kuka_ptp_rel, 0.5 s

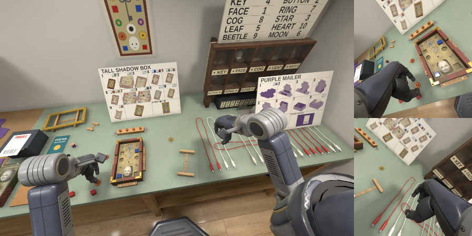R joints 71 36 -64 128 38 -98 12, 409 -247 144, 0 0 -100, 99 14 0, 24, tips 15 19 124, 15 74 125, 7 43 74, -10 40 66, -21 39 59. L joints 71 13 -61 128 11 -110 7, 354 262 79, -22 -2 -98, -96 -15 22, 11, tips 16 -29 124, 15 -65 125, 7 -44 70, -10 -41 62, -22 -40 56. Torso joints 559. Base. Camera 111 -13 620, 67 -11 -73, -17 -99 0

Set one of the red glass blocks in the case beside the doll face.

R: PTP_REL {A1 -0.12, A2 0.08, A3 0.03, A4 -0.05, A5 -0.01, A6 -0.01, A7 0.09}
R: GRIP(24.1)
L: PTP_REL {A1 19.62, A2 -15.03, A3 14.04, A4 1.93, A5 1.94, A6 13.65, A7 -25.15}
L: GRIP(10.2)
L: SET_middle({middle_x 0.1, middle_y 0.1, middle_z 2.7})
L: SET_ring({ring_x 0.1, ring_y -0.2, ring_z 2.9})
L: SET_little({little_x 1.1, little_y 0.8, little_z 2.3})
